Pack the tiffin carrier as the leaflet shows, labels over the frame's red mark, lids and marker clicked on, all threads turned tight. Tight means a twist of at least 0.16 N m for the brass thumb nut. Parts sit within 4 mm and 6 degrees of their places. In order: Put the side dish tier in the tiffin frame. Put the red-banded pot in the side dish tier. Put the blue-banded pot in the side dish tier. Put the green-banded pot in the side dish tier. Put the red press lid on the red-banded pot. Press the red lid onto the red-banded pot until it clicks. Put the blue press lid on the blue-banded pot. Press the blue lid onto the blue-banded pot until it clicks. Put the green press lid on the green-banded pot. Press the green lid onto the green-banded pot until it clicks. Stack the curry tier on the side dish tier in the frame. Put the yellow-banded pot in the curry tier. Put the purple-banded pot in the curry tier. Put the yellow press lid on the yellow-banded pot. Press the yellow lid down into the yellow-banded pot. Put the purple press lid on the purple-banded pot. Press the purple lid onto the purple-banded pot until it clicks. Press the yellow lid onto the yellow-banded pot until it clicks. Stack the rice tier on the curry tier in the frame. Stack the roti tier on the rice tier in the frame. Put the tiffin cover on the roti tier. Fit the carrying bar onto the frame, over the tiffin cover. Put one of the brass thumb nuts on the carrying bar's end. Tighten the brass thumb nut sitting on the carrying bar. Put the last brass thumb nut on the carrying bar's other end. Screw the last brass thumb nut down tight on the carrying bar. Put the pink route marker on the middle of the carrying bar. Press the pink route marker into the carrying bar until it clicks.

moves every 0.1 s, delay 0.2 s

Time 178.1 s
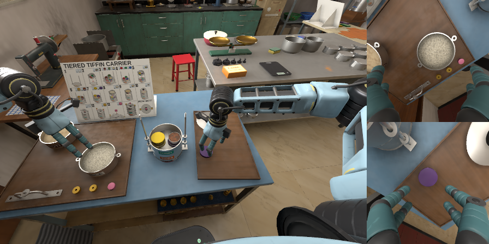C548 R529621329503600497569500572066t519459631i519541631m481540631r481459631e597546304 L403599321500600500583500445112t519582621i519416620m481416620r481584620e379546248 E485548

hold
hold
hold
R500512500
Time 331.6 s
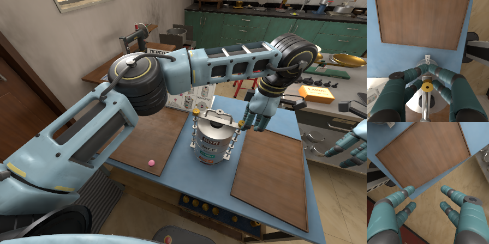C548 R610585300500600500585500552048t519468631i519532631m481533631r481468631e624543226 L553585324500600500463500407000t519507628i519495628m481482631r481516631e478537309 E516548

L498500499500500499500t500501501i500498501m500507498r500494498
Lt500501500i500498500m500506498r500495498
L499499499t500506500i500494501m500502499r500500499
Lt500511501i500488502m500497500r500504500
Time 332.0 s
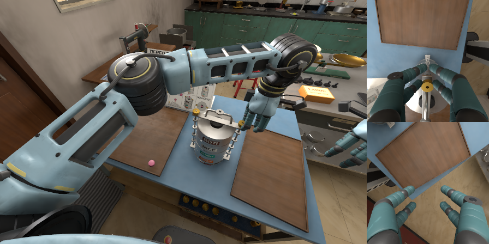C548 R610585300500600500585500552048t519468631i519532631m481533631r481468631e624543226 L553585324500600500463500407003t519510630i519491629m481482631r481517631e478537309 E516548

L499498499t500511501i500488502m500496500r500505500
L498494499m500496500r500505501
L498489499r500503500
L495484500500486500500i500498500m500499500
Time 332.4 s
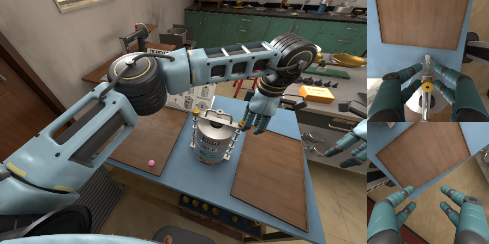C548 R610585300500600500585500552048t519468631i519532631m481533631r481468631e625543225 L553584324500600500463500407024t519521631i519480631m481479631r481521631e478537309 E516548

L490482502500464500500
L486484505500445500500
L483491506500436500500
L486496505500434500500
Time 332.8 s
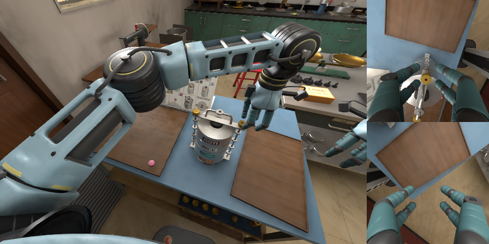C548 R610585300500600500585500552048t519468631i519532631m481533631r481468631e624543226 L552579325500600500487500401029t519522631i519478631m481477631r481523631e477535309 E516548

L491499502500433500500
L496499500499433500500
L499499499500433500500
L499499499500433500500e502493497
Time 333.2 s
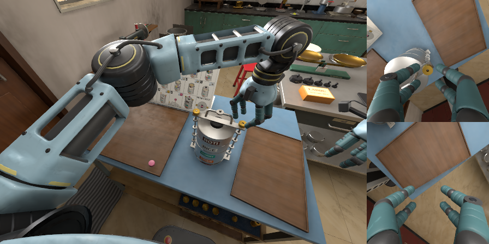C548 R610585299500600500585500552048t519468631i519532631m481533631r481468631e625543225 L548578326500600500562500422029t519522631i519477631m481477631r481523631e473533311 E516548

L499500499500433500500
L498499499500432500500
L498499499500432500500t500499500i500502500m500502500r500499500
L498499499500433500500t500495500i500505500m500505500r500495500
